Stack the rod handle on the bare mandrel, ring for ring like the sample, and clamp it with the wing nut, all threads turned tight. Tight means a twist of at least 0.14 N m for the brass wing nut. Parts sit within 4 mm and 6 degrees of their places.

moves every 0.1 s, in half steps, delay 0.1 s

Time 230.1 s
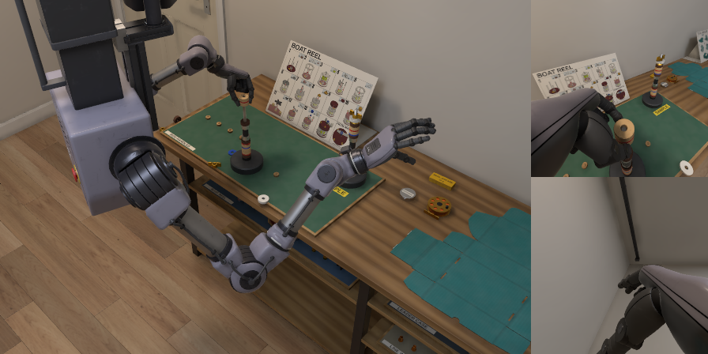C541 R588722532598518508519402499096t515488623i526605624m505606625r484606622l460602603e481779482 L476774660521587456416492446013t514473624i522434626m505456563r488458556l472460551e372765646

L500466500
L500464503
L498462511
L496464522
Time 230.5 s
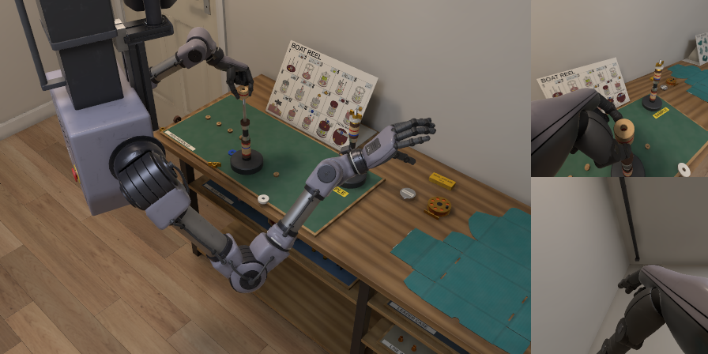C541 R588722532598518508519402499096t515488623i526605624m505606625r484606622l460602603e481779482 L475767660521587456416492446013t514473624i522434626m505456563r488458556l472460551e373761649

L490474541500498500500
L485486559500494500500
L483502573500492500500
L482518576500494500500
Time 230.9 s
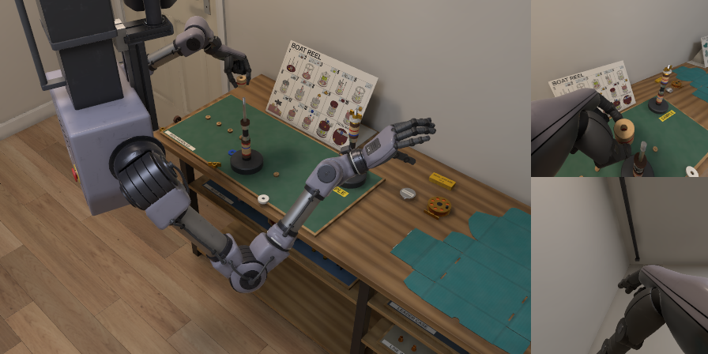C541 R588722532598518508519402499096t515488623i526605624m505606625r484606622l460602603e481779482 L474762668521587456417492444013t514473624i522434626m505456563r488458556l472460551e370753655

L482530576500494500500
L483538570500494500500
L484550565
L487556558500496500500
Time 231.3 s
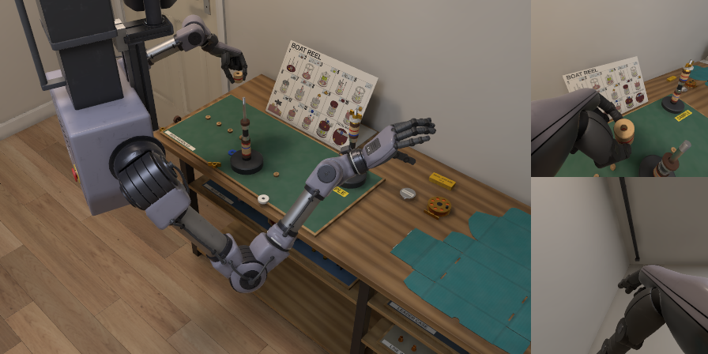C541 R588722532598518508519402499096t515488623i526605624m505606625r484606622l460602603e481779482 L470769686523587457420492441013t514473624i522434626m505456563r488458556l472460551e367749657

L487562551500494500500
L489568547
L490574538503496500500
L493576532503496500500
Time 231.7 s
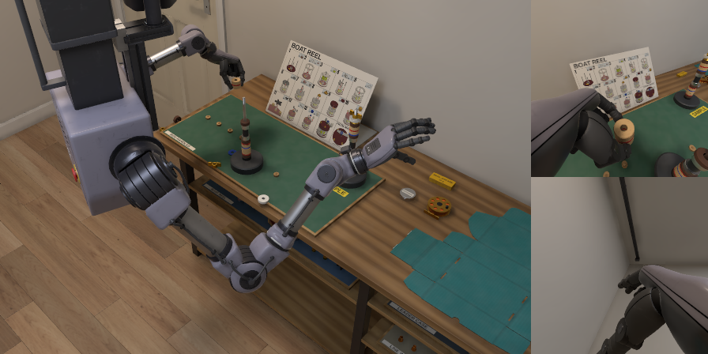C541 R588722532598518508519402499096t515488623i526605624m505606625r484606622l460602603e481779482 L467783697525587457421492439013t514473624i522434626m505456563r488458556l472460551e370753655

L492578527501496502500
L493578525500496500500t504489497i499512496m500499500r500499499l500499500
L497578519502496499500
L498580514
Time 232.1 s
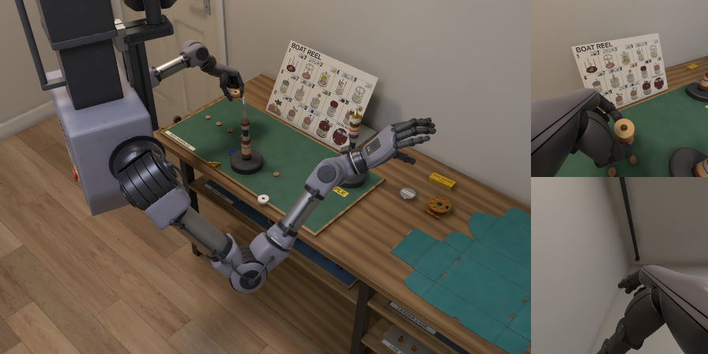C541 R588722532598518508519402499096t515488623i526605624m505606625r484606622l460602603e481779482 L466800702526587458423492437013t515474624i522435626m505455563r488457556l472460551e375759651

L498582511501498502500
L497580509
L499578506
L500572503t501488498i499511497
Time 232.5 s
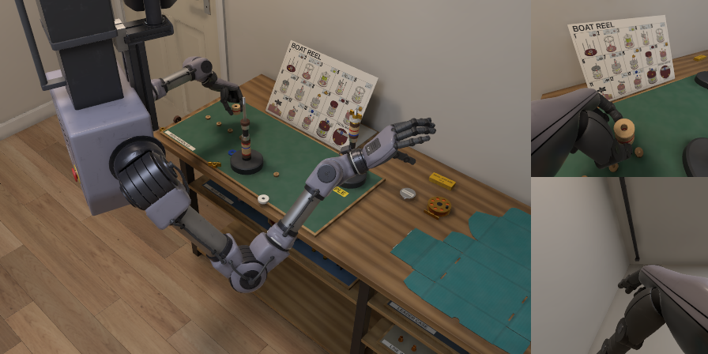C541 R588722532598518508519402499096t515488623i526605624m505606625r484606622l460602603e481779482 L465817705526587458424492436014t516474624i522435625m505455563r488457555l472459551e382765647

L500562503
L500550503
L500538500
L500530500
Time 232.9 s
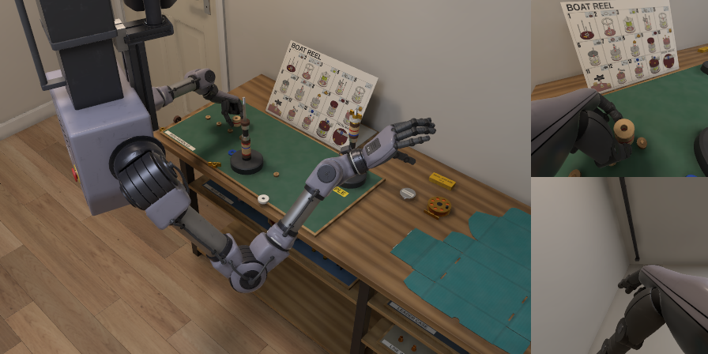C541 R588722532598518508519402499096t515488623i526605624m505606625r484606622l460602603e481779482 L465830705526587458424492436014t515474624i522435626m505455563r488457555l472459551e389767645

L500522500
L500514500
L500506500
hold
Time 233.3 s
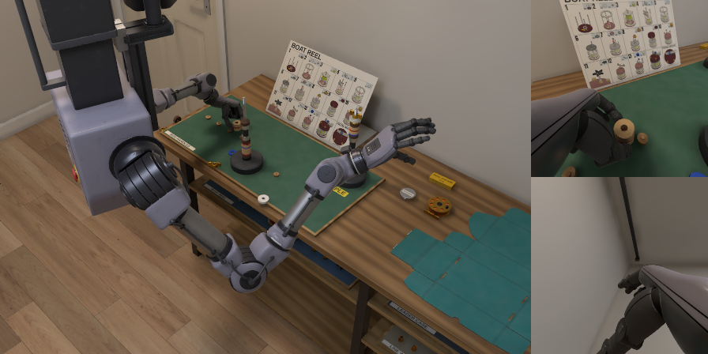C541 R588722532598518508519402499096t515488623i526605624m505606625r484606622l460602603e481779482 L465834705526587459424492436014t515474624i522435626m505455563r488457555l472459551e392768644

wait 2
L502500499
L505500494
L510500486
L512502479
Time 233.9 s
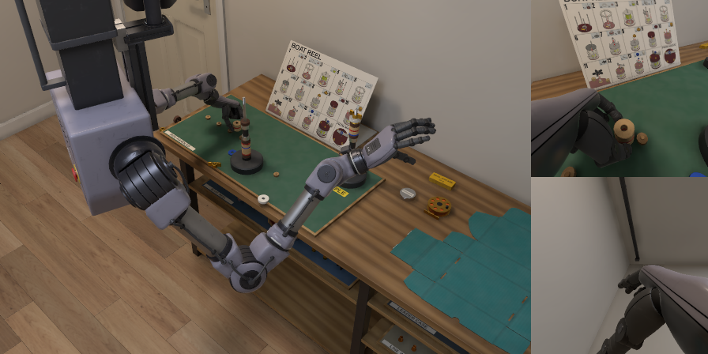C541 R588722532598518508519402499096t515488623i526605624m505606625r484606622l460602603e481779482 L466834705526587459424492436014t515474624i522435626m505455563r488457555l472459551e392768644

L514502475
L514504475
L512508482498500501500
L508514487
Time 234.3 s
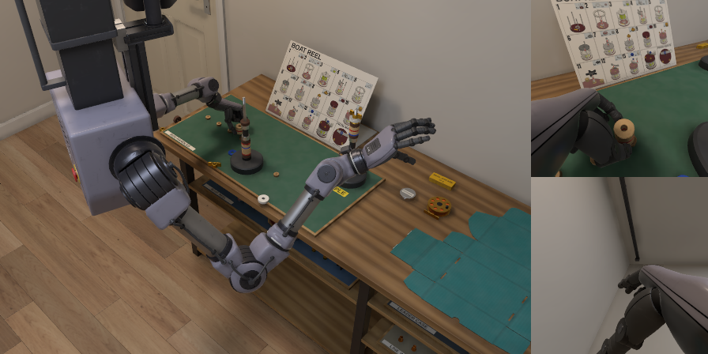C541 R588722532598518508519402499096t515488623i526605624m505606625r484606622l460602603e481779482 L468835700526587459424492436014t515474624i522435626m505455563r488457555l472459551e391771641

L505514494
L500514497
L500510500
hold
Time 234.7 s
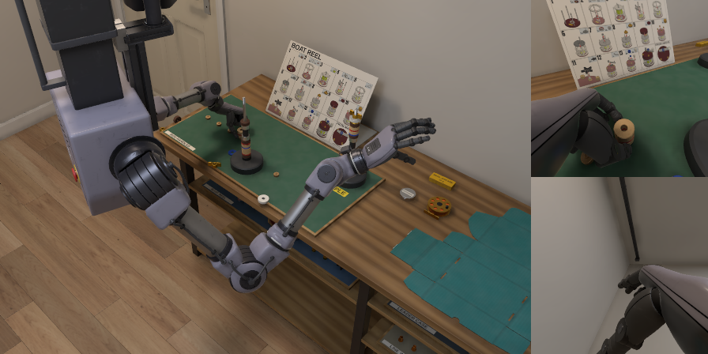C541 R588722532598518508519402499096t515488623i526605624m505606625r484606622l460602603e481779482 L469838698525587458424491436014t515474624i522435626m505455563r488457555l472459551e392772640

hold
Lt502491498i499509498
L498502501t501497499i500503499
Lt500501500i500500499
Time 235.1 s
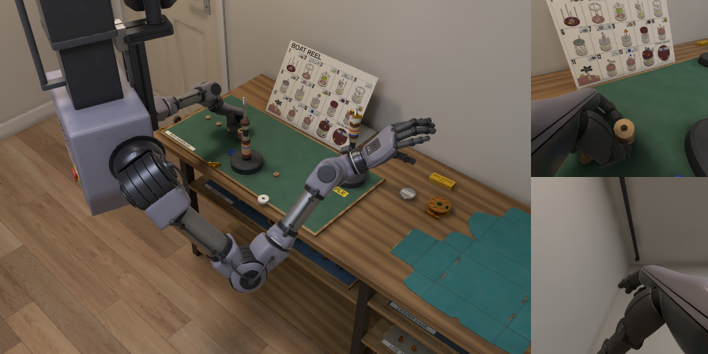C541 R588722532598518508519402499096t515488623i526605624m505606625r484606622l460602603e481779482 L470838698525587458424491436014t515474624i522434626m505455563r488457555l472459551e393772640

L500500500i500499500
Lt500501500
Li500499500
Lt500503500i500497500
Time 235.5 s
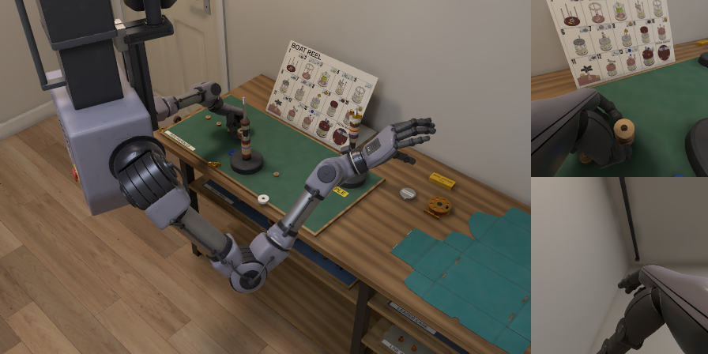C541 R588722532598518508519402499096t515488623i526605624m505606625r484606622l460602603e481779482 L469838698525587458424491436016t514475625i522433626m505455563r488457555l472459551e393772640

Lt500506500i500494500m500501503r500501503l500501502
Lt501506500i501493500m500502507r500501505l501502505
Lm500502507r500501505l501503506
Li500498500m500500506r500501505l500502505
